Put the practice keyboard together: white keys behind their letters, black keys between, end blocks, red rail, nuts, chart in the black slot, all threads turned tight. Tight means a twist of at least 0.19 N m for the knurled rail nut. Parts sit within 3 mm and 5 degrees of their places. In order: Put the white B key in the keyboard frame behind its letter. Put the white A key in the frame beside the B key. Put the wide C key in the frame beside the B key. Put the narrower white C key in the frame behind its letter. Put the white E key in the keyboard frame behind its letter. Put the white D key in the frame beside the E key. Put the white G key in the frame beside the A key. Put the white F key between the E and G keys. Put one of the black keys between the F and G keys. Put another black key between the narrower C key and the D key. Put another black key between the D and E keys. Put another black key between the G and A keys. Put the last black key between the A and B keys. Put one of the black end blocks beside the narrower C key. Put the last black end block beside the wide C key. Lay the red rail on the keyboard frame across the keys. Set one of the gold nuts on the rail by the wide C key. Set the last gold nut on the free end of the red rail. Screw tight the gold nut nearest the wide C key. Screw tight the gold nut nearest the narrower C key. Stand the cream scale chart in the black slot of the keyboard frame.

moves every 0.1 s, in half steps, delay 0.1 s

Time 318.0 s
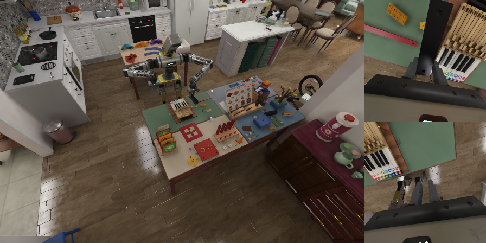C553 R432784562499600500406499465015e365740584 L531816576500600501411501454036e579743627

L471532483498512501500
L490528495
L500514500
hold
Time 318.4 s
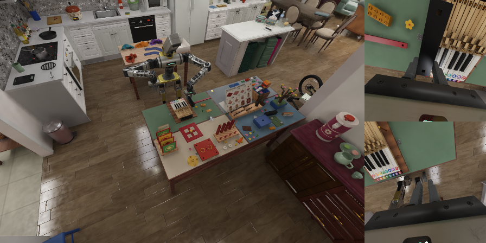C553 R433783562499600500406499465015e365740584 L527822574500600500409500459036e576746623

hold
L500500500
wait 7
L498502501499500498500
L496504500
L496508500
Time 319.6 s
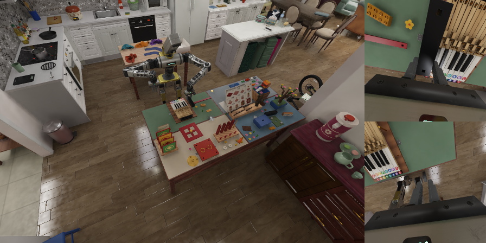C553 R433783562499600500406500465015e365740584 L527822574500600500409500459036e576747623

L498508501
L498510501
L500510500
L500510500
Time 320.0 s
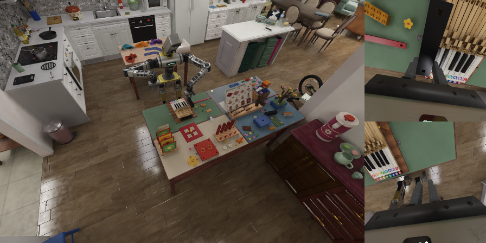C553 R433783562499600500406500465015e365740584 L526825574500600500409500459036e575748623

L500508500
L500510500
L500510500
L500508500
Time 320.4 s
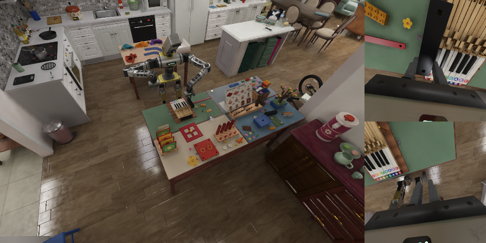C553 R433783562499600500406500465015e365740584 L526827574500600500409500459036e575749622

L500510500
L500514500
L500516500
L500510500
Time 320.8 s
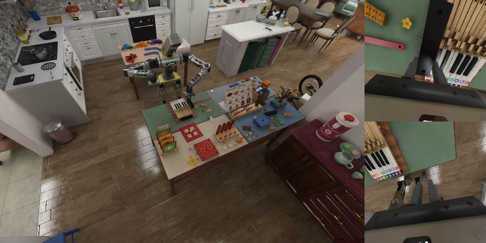C553 R433784562499600500406500465015e365740584 L526829574500600500409500459036e575751622

L500508500
L500510500
L500510500e499496498
L500508500
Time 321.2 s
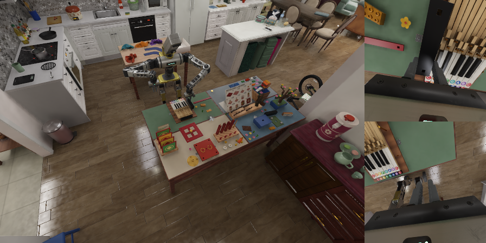C553 R433784562499600500406500465015e365741584 L526832574500600500409500459036e575751622

L500508500
L500508500
L500510500
L500510500
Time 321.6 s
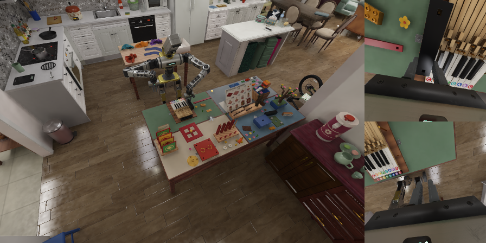C553 R433783562499600500406500465015e365741584 L526834574500600500409500459036e574752621

L500510500
L500510500
L500510500
L500508500
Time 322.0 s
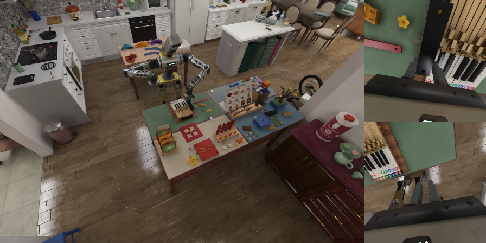C553 R433783562499600500406500465015e365741584 L526836574500600500409500459036e574753621

L500508500
L500510500
L500510500
L500508500
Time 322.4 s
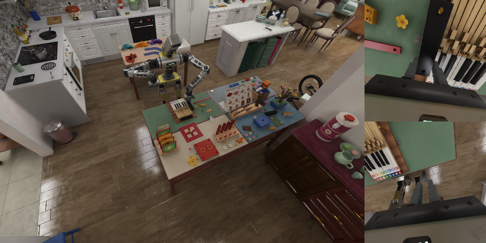C553 R433784562499600500406500465015e365741584 L526839574500600500409500459036e573755621

L500504500
hold
L500502500500500500510
L500502500500500500507
